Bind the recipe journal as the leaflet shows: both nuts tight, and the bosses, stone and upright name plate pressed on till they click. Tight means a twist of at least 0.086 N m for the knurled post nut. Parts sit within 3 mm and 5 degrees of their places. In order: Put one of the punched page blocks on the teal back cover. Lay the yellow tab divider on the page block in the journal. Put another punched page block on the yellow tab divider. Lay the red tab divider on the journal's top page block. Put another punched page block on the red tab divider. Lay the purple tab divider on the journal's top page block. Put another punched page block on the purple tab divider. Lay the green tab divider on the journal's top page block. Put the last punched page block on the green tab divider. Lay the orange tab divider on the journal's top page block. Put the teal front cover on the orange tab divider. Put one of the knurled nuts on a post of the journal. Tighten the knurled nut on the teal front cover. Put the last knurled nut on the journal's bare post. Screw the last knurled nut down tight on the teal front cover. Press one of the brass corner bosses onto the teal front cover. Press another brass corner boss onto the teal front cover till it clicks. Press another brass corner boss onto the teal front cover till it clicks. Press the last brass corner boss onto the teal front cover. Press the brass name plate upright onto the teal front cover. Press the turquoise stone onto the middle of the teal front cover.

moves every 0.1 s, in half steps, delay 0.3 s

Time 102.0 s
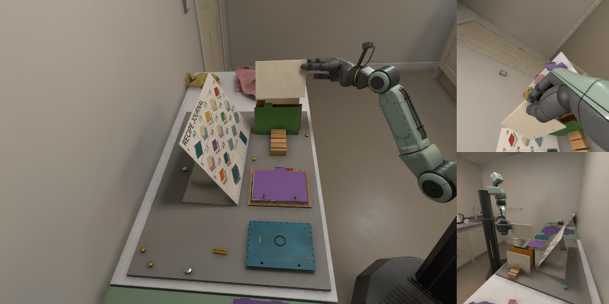C542 R557626496403502523522535591000t519547648i529564650m509564649r487546571e641673399

R491566420474496505500
R490564419474496505500
R489562416474496505500
R489562416474496505500
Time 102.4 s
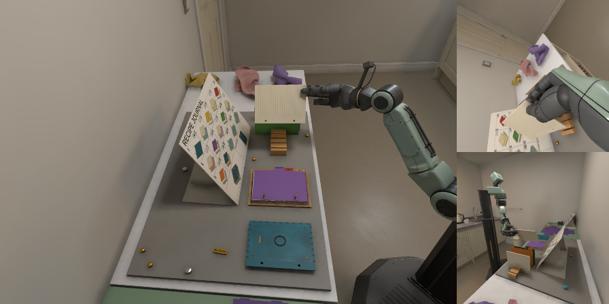C542 R555642479402502520518555581000t519547648i529564650m509564649r487546571e646678387

R491562417471496505500
R490560419470496507500
R490560424468496506500
R492560435465496506500
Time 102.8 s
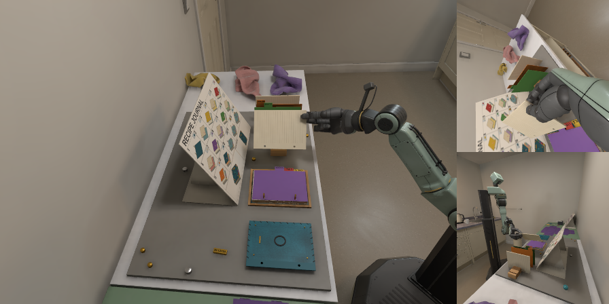C542 R553655460402503518515571568000t519547648i529564650m509564649r487546571e653682375

R494556452467496507500
R496552466471496505500
R499542479476496504500
R500528490483496502500
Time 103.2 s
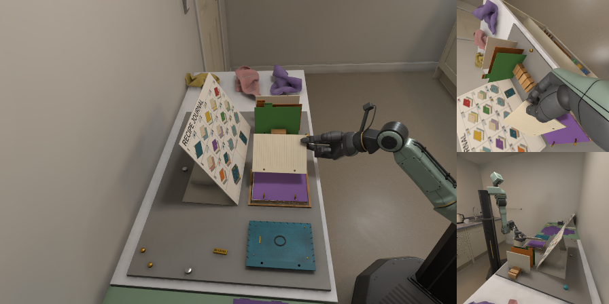C542 R551669445401502516510587548000t519547648i529564650m509564649r487546571e660683366

R501512496492498501500
hold
hold
hold
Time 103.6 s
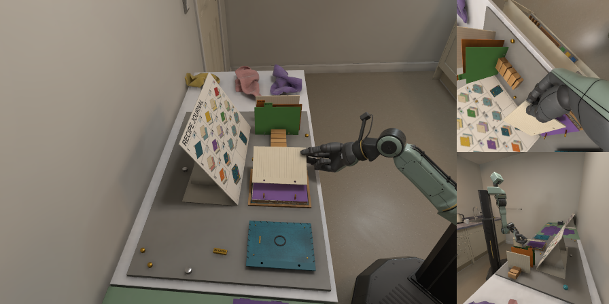C542 R551677440401502514506594534000t519547648i529564650m509564649r487546571e662683364

R499508492491500498500
R497514480483502499500
R497518475480502500500
R496518472478500499500
R498514476483500499500
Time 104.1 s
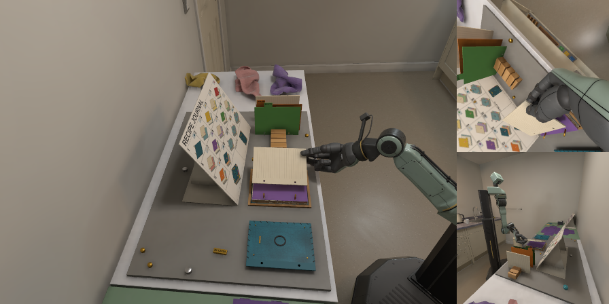C542 R551677440401503514507595532000t519547648i529564650m509564649r487546571e662683364

R499510482488500499500
R498508483493500500500
R497504485
R500506490
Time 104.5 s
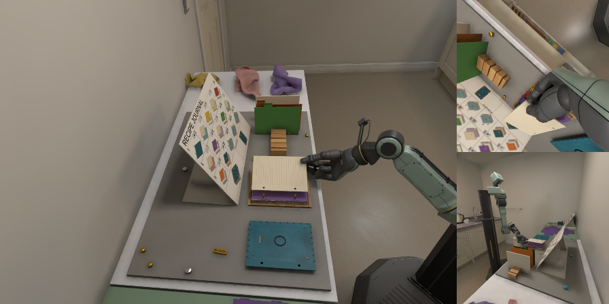C542 R550681434401505515508598517000t519547648i529564650m509564649r487546571e662683364

R501510496
R500510500
R500508500503498500500
R500504500510500500500
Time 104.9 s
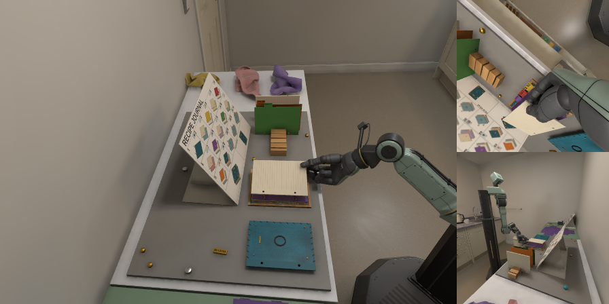C542 R550683431401506515508599514000t519547648i529564650m509564649r487546571e663683363

R500502497516500499500
R501500496514500498500
R501500496511500499500
R498500499508500499500
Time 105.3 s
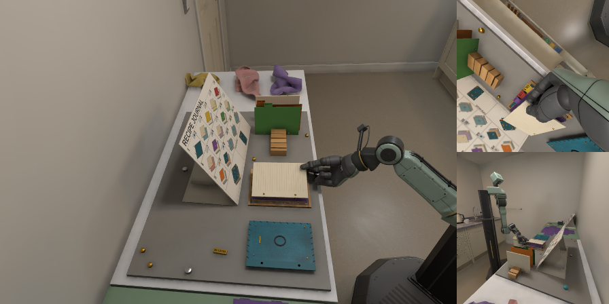C542 R550685431401506514508598518000t519547648i529564650m509564649r487546571e665683362

hold
hold
hold
Rt500502500i501498499m499500500r500503508
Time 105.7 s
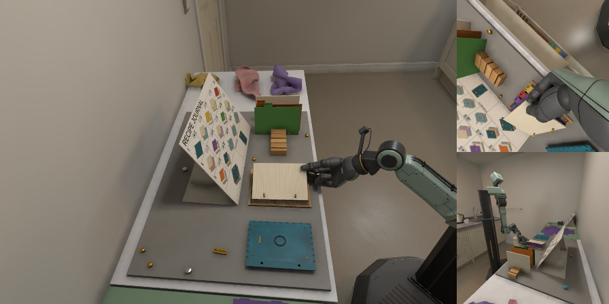C542 R550685430401506515510596527000t519547648i529564650m509564649r487546571e666683361

Rr500503507
Rr500503504
Rt501504499
hold
hold
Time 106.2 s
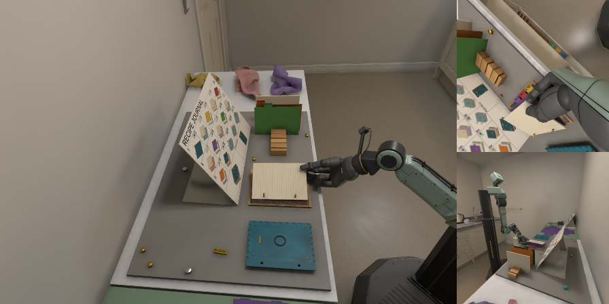C542 R550685430401506515510596527001t519545649i530564650m508564649r487548577e666683361

R531504496t500502500i500499500
R559504492t499500500i500499500
R550498493499500492500i500501500m500501500
R528494496498502483500t500497500i500503500m500502500r500500501
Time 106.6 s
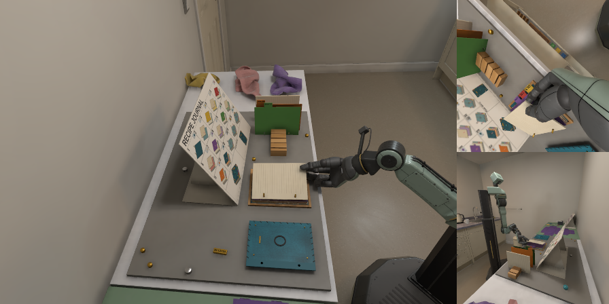C542 R550685430401506515509596527001t519545649i531564650m508565649r487549576e666683361

R509496502498502486500t500495500i500507500m500506501r500500502
Rt501496500r500499503
hold
Rm500502500
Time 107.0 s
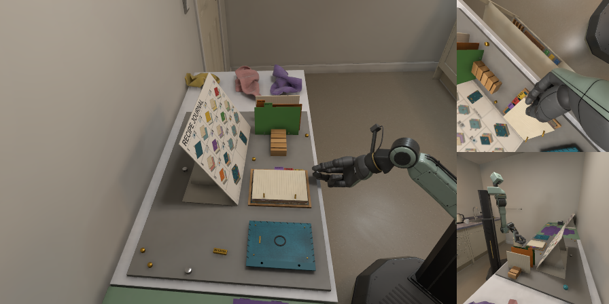C542 R560685429402513515517595526003t519544649i531566650m508566649r487549576e670683357

Rr500500501
hold
hold
R498500499
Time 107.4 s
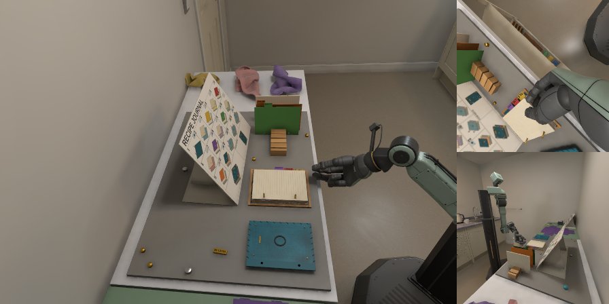C542 R560685429402515515518595526011t520541649i531571650m508571650r487548579e669683358

R498500499
hold
hold
R506492515510498500500
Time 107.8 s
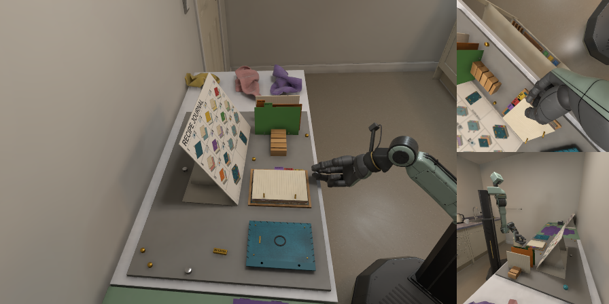C542 R559685429402515515518595526011t520541649i531571650m508571650r487548580e669683358

R513484533518498499500
R512484547528500496500
R506484558534502496500
R504486564536502495500
R504488564538500497500
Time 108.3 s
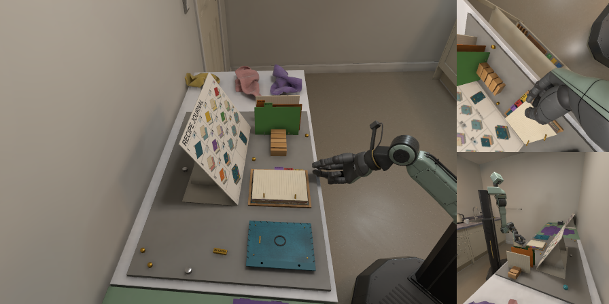C542 R561683433402514515518593532011t520541649i531571650m508571650r487548580e669683358

R504488564538500497500
R504488564538502497500
R503490565538502497500
R503490565538502497500
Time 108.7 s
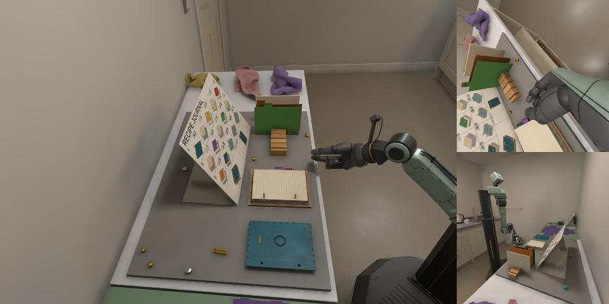C542 R562680446403512518521580556011t520541649i531571650m508571650r487548580e668683359

R506488565538502497500
R507488563538502497500
R507488563538502497500
R506486565538502497500
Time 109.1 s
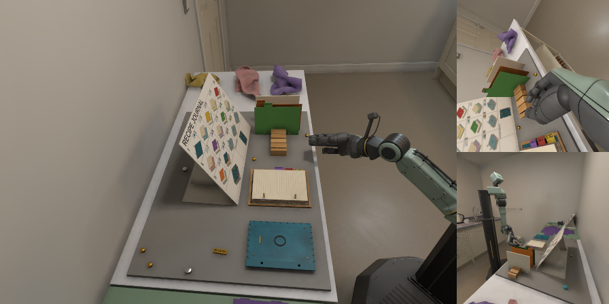C542 R562678461403509521523560577011t520541649i531571650m508571650r487548580e665683361

R506488565538500497500
R504488564538500497500
R503488558532502497500
R504490551530502498500
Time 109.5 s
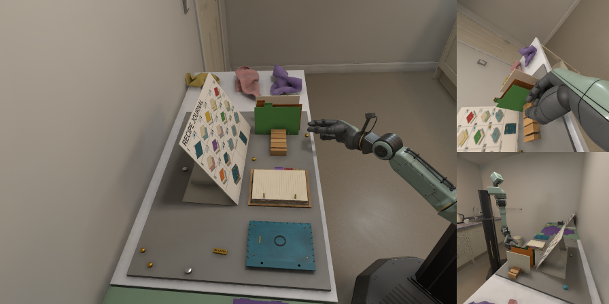C542 R563675475403506524524535591011t520541649i531571650m508571650r487548580e662683365

R503492545525502497500
R499494537518502499500
R498496526513502500500
hold
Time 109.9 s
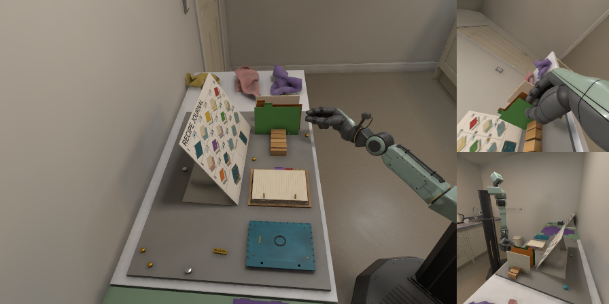C542 R564672488403502524524510597011t520541649i531571650m508571650r487548580e658682372

R502500501500500500500
hold
hold
hold
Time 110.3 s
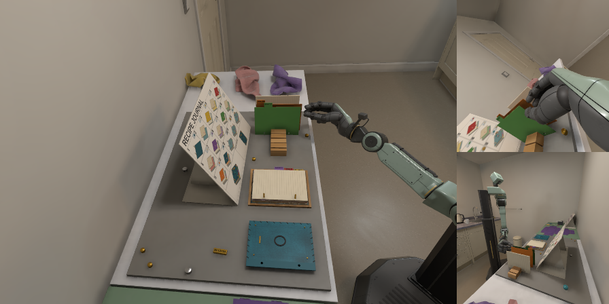C542 R563671494403500525525500597011t520541649i531571650m508571650r487548580e656682377

hold
hold
R501498498
hold
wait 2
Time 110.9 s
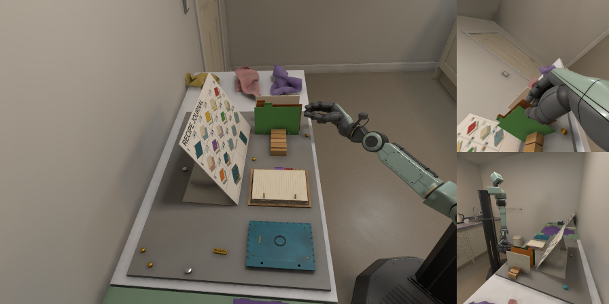C542 R564671493403500525525500597011t520541649i531571650m508571650r487548580e656682377

R486500502
R473502502
R470500502
R476500502
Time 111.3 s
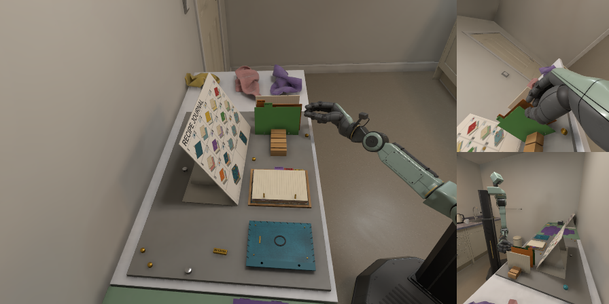C542 R564671493403500525525500597011t520541649i531571650m508571650r487548580e656682376

R479500501
R482500501
R486500502
Rm500503501
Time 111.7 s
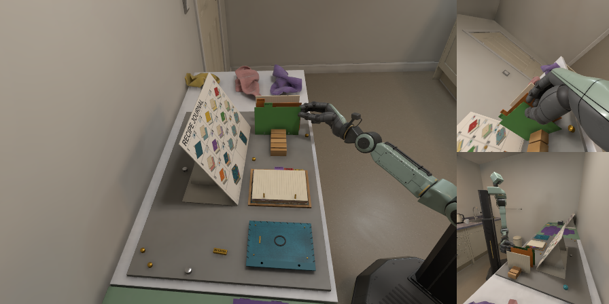C542 R558671494403500525525500597010t520541649i531571650m508570649r487548580e653681379

hold
Rm500504502
Rt500503500i500497500m500502502
Rt500506500i500494500m500498501
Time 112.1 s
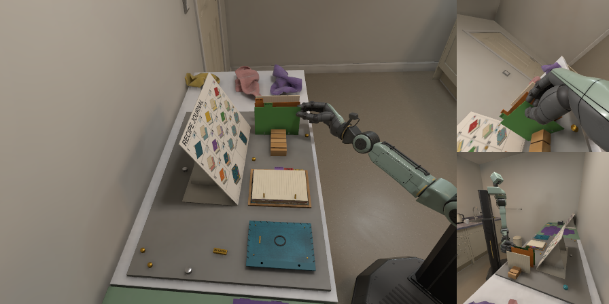C542 R556671494403500525525500597010t520541649i531571650m508568649r487548580e652681380

Rt500506500m500497501
Rt500506499i500493499m500496500
Rt500505500m500495500
Rt500505498i499497499m500499499
Rt501514495i498494497m500496497r500500497
